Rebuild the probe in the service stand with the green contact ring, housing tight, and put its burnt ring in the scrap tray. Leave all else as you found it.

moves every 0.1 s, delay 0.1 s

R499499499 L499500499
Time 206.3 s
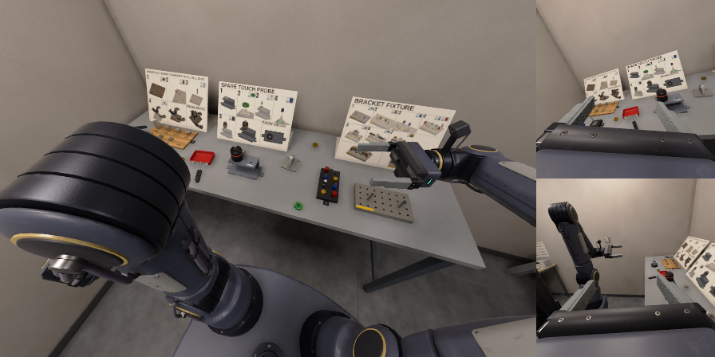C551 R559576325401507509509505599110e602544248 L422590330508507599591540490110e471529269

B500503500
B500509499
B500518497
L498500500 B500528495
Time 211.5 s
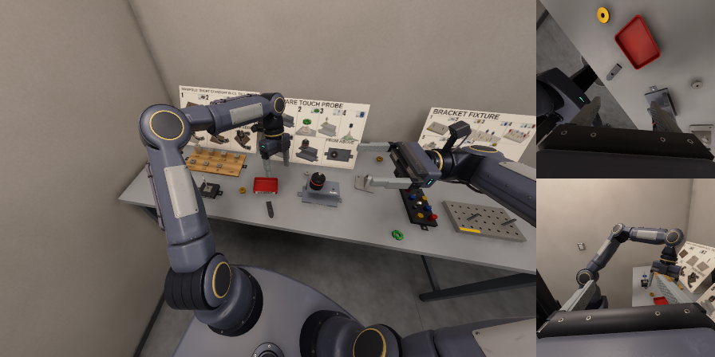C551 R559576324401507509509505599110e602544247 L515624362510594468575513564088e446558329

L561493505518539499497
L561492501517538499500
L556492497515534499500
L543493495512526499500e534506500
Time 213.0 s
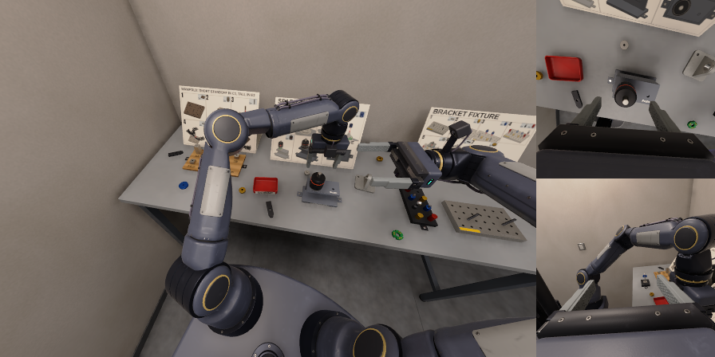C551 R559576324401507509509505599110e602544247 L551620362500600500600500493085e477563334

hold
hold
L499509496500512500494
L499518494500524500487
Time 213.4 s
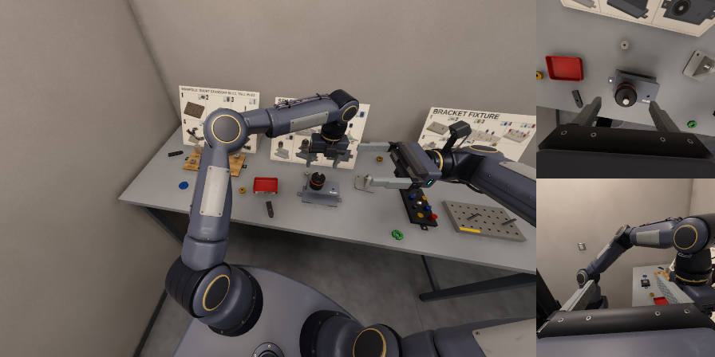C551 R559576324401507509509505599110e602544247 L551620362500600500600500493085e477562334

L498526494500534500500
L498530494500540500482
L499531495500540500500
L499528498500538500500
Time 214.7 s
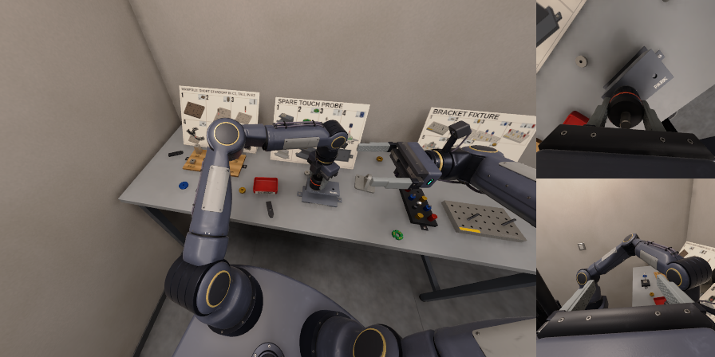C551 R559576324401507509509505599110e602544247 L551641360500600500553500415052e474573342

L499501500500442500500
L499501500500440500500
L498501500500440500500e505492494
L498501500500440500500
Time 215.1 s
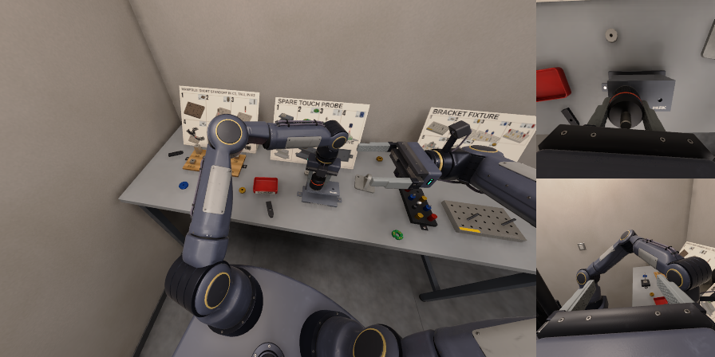C551 R559576324401507509509505599110e602544247 L551641360500600500598500482052e476569339

L498501500500440500500
L497501500500440500500
L497501500500439500500
L497501500500439500500e505492493
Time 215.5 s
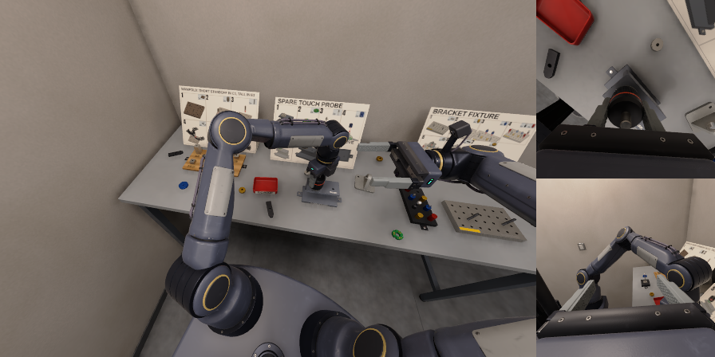C551 R559576324401507509509505599110e602544247 L551641360500600500577500563052e478564336

L497501500500441500500
L496501499500440500500
L496501499500441500500
L496501499500441500500
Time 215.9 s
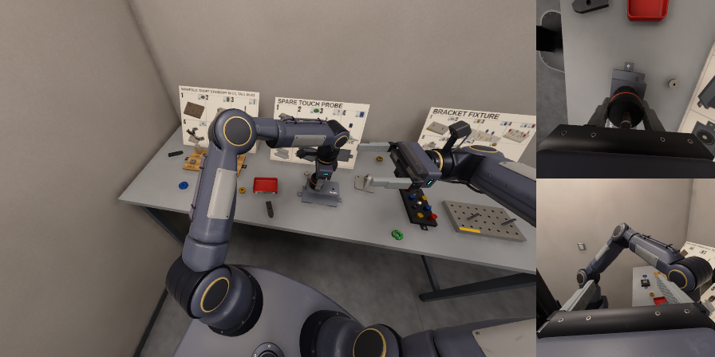C551 R559576324401507509509505599110e602544247 L551641360500600500502500600052e481561332

L496501498500440500500
L496501498501439500500
L496501498501440500500e506493491
L496501497500439500500
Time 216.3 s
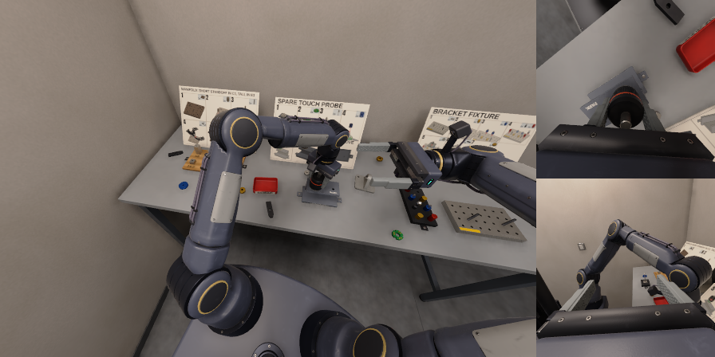C551 R559576324401507509509505599110e602544247 L551641360500600500425500566052e484557327

L496501497500440500500
L497501497500440500500
L497501497500441500500
L497501497500439500500
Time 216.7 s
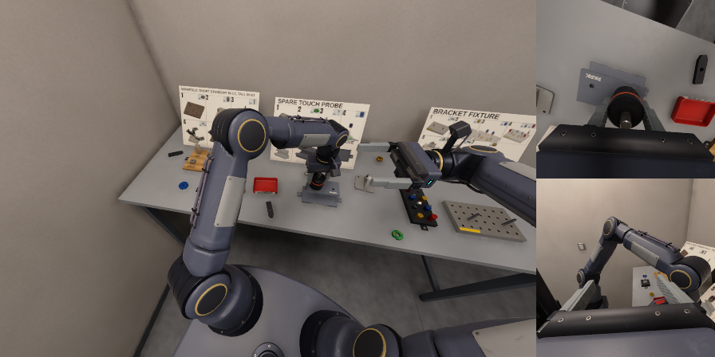C551 R559576324401507509509505599110e602544247 L551641360500600500401500487052e487554323

L498501497500439500500
L498501497500441500500
L498501497500441500500e510497490
L499501497500441500500
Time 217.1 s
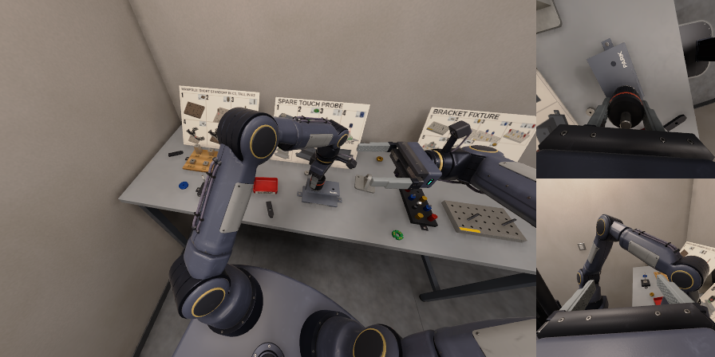C551 R559576324401507509509505599110e602544247 L551641360500600500447500415052e492551318

L499501498500441500500
L499501498500441500500
L499501498500445500500
L499501498500449500510e522499480
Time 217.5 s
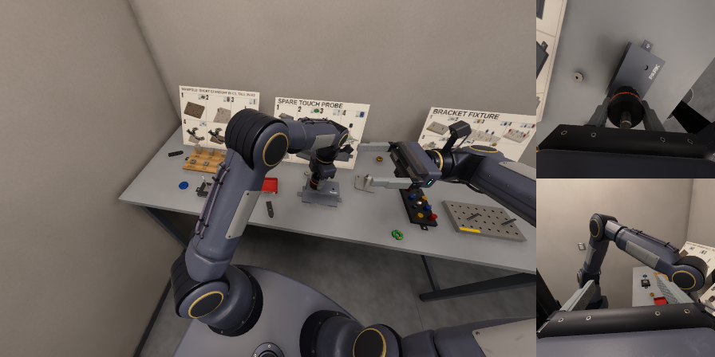C551 R559576324401507509509505599110e602544247 L551641360500600500528500404052e497550313

L499501499500461500500e524500479
L499501499501482500500
L499499500501495500500
hold
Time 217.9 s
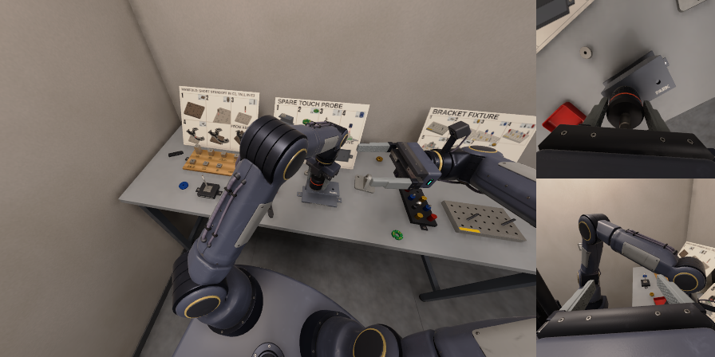C551 R559576324401507509509505599110e602544247 L551642360500600500566500425062e504550306

hold
L499499499
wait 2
L499499499500504500500
L499499499500525500500
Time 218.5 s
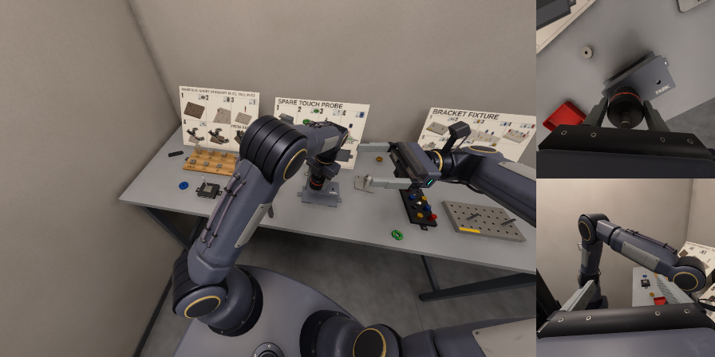C551 R559576324401507509509505599110e602544247 L551641360500600500566500425062e504550306

L499500500500547500500
L498500500500559500500
L499500500500561500500
L499499499500560500500
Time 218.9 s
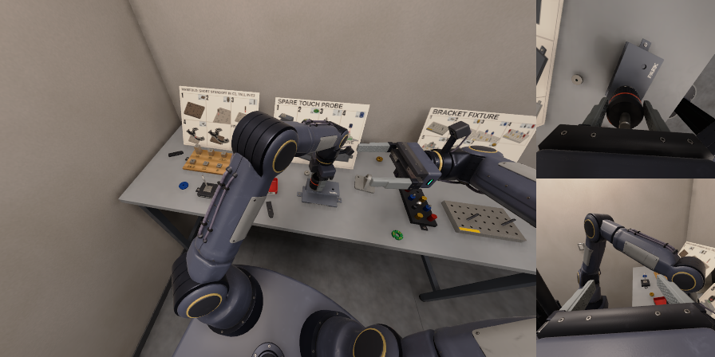C551 R559576324401507509509505599110e602544247 L551641360500600500504500400062e500550309

L499499499500561500500
L499499499500561500500
L499500500499560501500
L499500500500561501500
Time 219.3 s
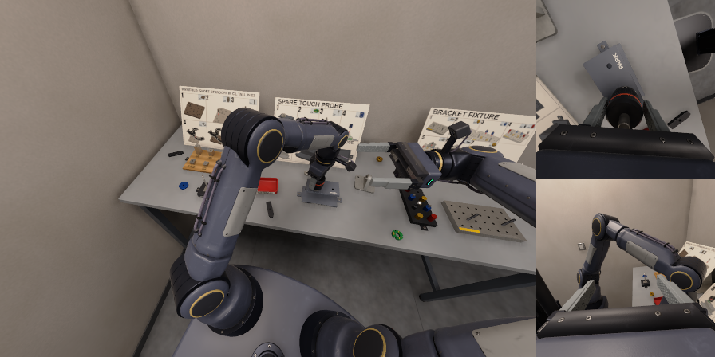C551 R559576324401507509509505599110e602544247 L551641360500600500424500435062e495550315

L499500499500561500500
L499499499500561500500
L499499499499560500500
L499499500499560500500
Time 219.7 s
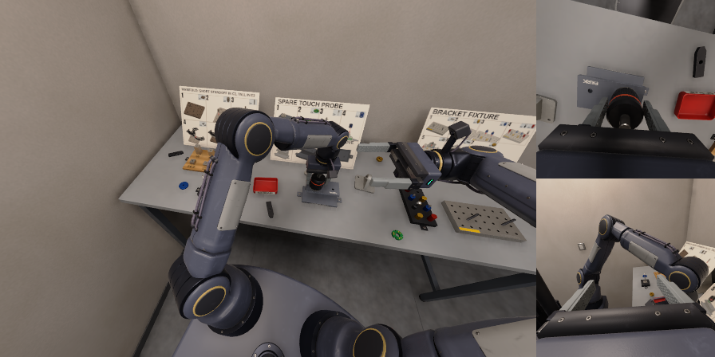C551 R559576324401507509509505599110e602544247 L551641360500600500402500519062e490552320

L499499500500560500500e489509514
L499500499500560500500
L499500499500561500500
L499499499500559500500
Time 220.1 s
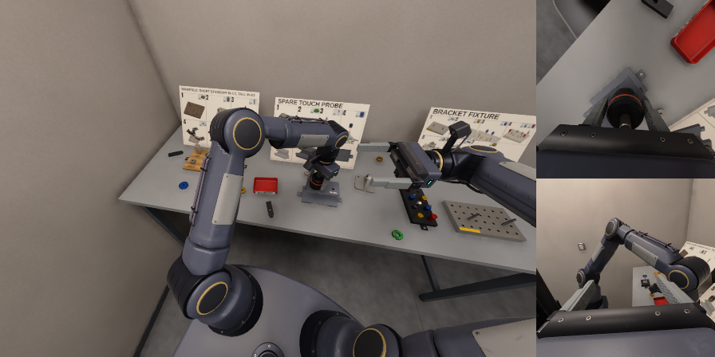C551 R559576324401507509509505599110e602544247 L551641360500600500454500589062e485555325

L499499499500561500500
L499500499500560500500
L499500500500561500500
L499499499500560500500
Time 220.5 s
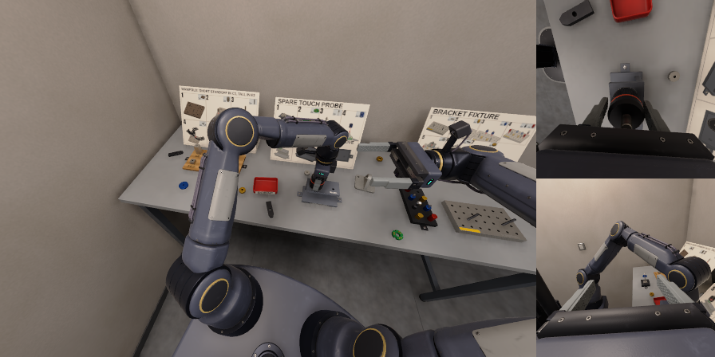C551 R559576324401507509509505599110e602544247 L551641360500600500540500592062e482558330

L500499499500561500500
L500500499500560500500e494513512
L500500500500561500500
L499499500500560500500
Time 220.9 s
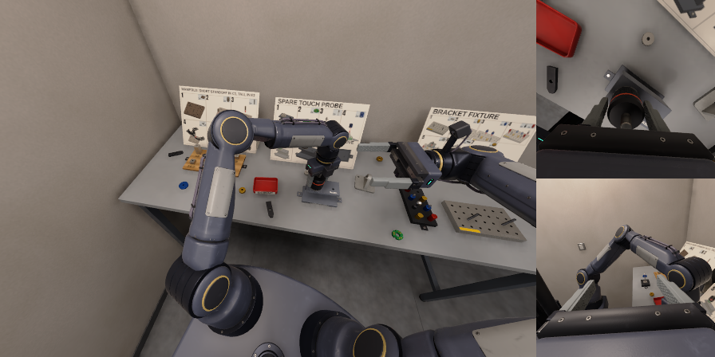C551 R559576324401507509509505599110e602544247 L551641360500600500597500526062e479563334

L499499499500561500500
L499499499500560500500
L499500499500557500480
L499500500500535500500e497509507
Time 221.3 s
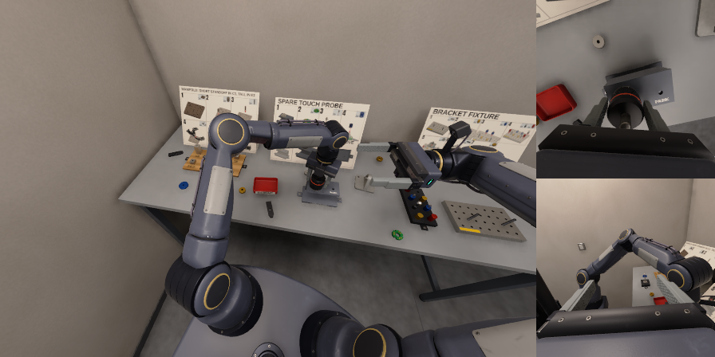C551 R559576324401507509509505599110e602544247 L551641360500600500581500441062e477567338

L499499499500515500500
hold
hold
hold
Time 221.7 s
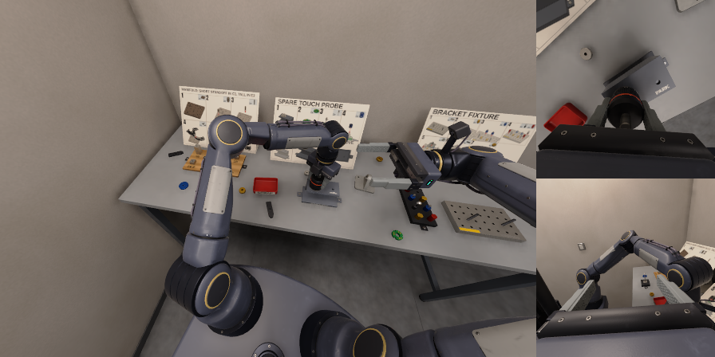C551 R559576324401507509509505599110e602544247 L551641360500600500565500424053e476569339

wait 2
L499500499500475500500
L499500499500450500500
L499500499501440500500
L499500499501440500500
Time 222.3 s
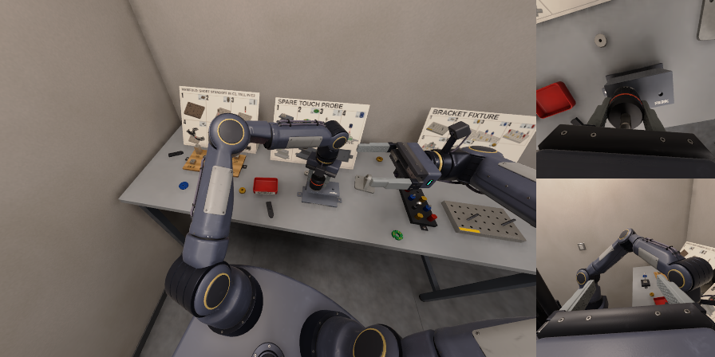C551 R559576324401507509509505599110e602544247 L551641360500600500592500462053e477567338

L499500499501439500500
L499500499500439500500e505493493
L499500499500440500500
L499499499501440500500
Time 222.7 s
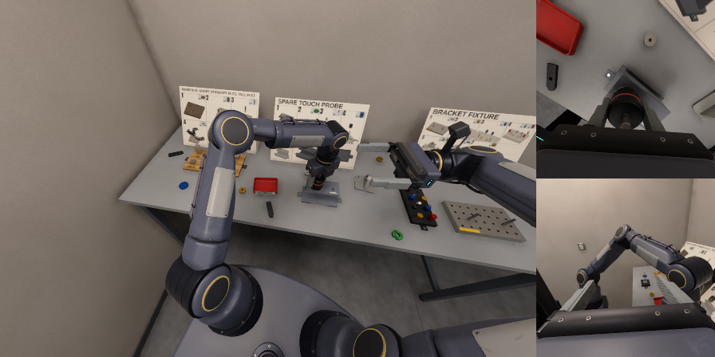C551 R559576324401507509509505599110e602544247 L551641360500600500587500549053e479563334

L499499499501439500500
L498499499501439500500
L498499499501441500500
L498499499501441500500
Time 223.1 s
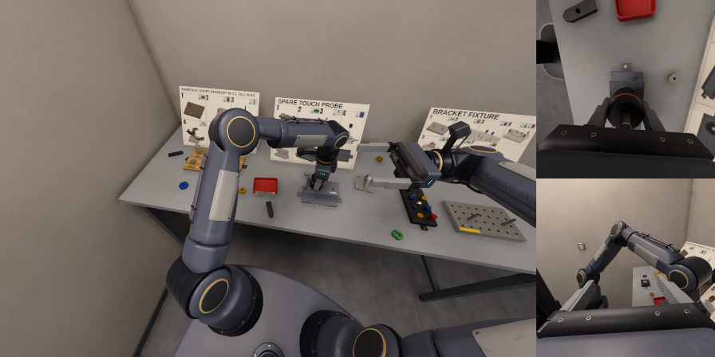C551 R559576324401507509509505599110e602544247 L551641360500600499515501599053e482559329

L498499499501440500500
L498499499501440500500
L498499499501440500500e508495491
L498499499501440500500
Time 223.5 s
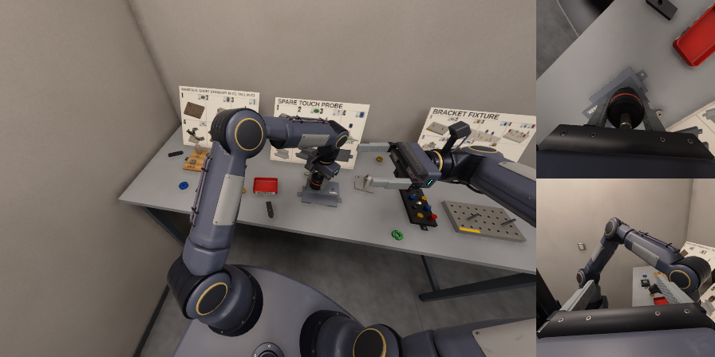C551 R559576324401507509509505599110e602544247 L551641360500600499433501574053e486555325

L498499499501439500500
L498499499501439500500
L498499499500439500500
L498499499500440500500
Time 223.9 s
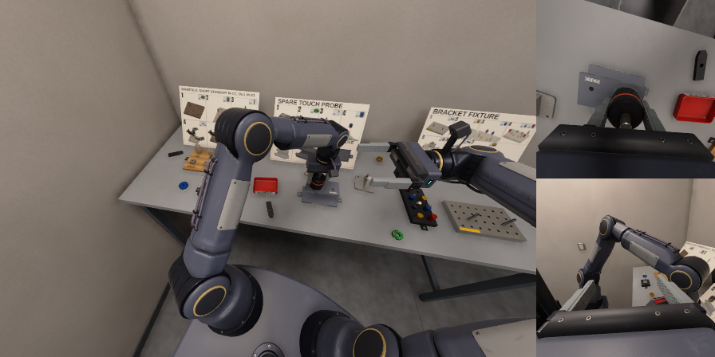C551 R559576324401507509509505599110e602544247 L551641360500600500400500493053e490552320

L498499499500440500500
L499499499500439500500
L499499499501439500500
L498499499501439500500
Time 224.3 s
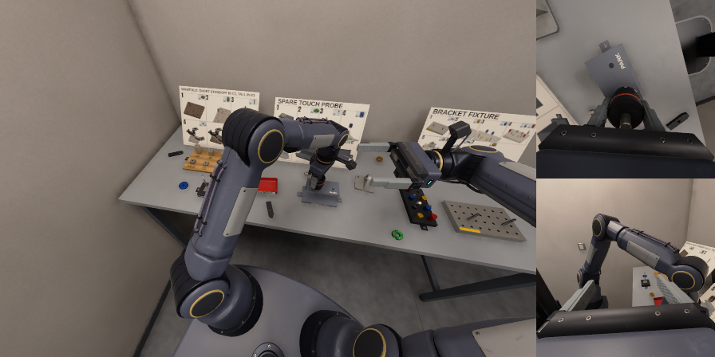C551 R559576324401507509509505599110e602544247 L551641360500600500443500418053e495550315

L498499499500439500500
L498499499500440500500
L498499499500440500500
L498499498500444501510e521503482
